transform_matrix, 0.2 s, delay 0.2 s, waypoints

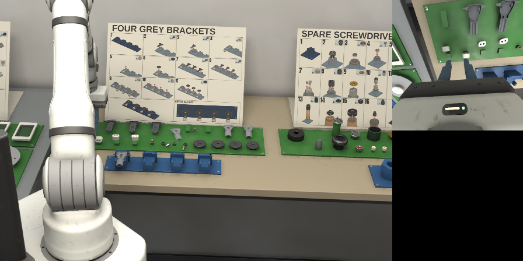R 389 399 62, 1 0 -100, 67 -74 0, 30. Base. Camera -545 -913 1024, 62 59 -52, 70 -71 2
matrix: 0.743 0.670 0.009 0.389 0.670 -0.743 0.004 0.399 0.009 0.003 -1.000 0.062; gripper: 0.030
base: 0.000 0.000 0.000

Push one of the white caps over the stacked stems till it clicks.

matrix: 0.743 0.669 0.008 0.389 0.669 -0.743 0.006 0.441 0.010 0.001 -1.000 0.050
